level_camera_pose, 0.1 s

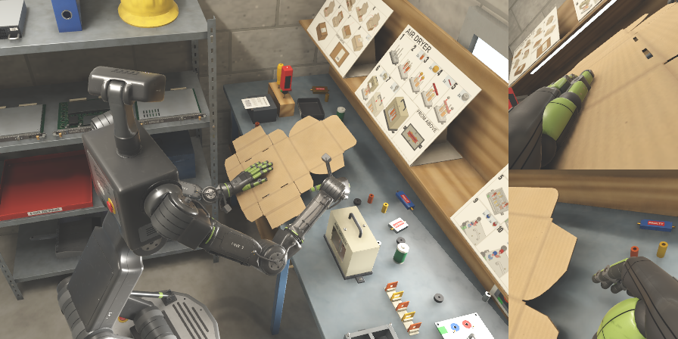R 306 1159 1200, -36 74 57, 91 13 40, 94, tips 15 -8 124, 21 101 126, 4 102 125, -12 103 122, -28 101 104. L 86 1329 1361, 77 57 30, -48 82 -33, 29, tips 55 -104 74, 27 -144 97, 5 -152 103, -18 -145 98, -40 -123 85. Base. Camera 2121, 3 67 74, 100 -4 0
R577790550464574557591513540094t500500500i500500500m500500500r500500500l500500500 L522832590577557530452582467029t500500500i500500500m500500500r500500500l500500500 B500500500

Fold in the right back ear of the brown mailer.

R577790550464574557591514540094 L522834590576558530451581467027t501500500i500499500m498503503r499500500
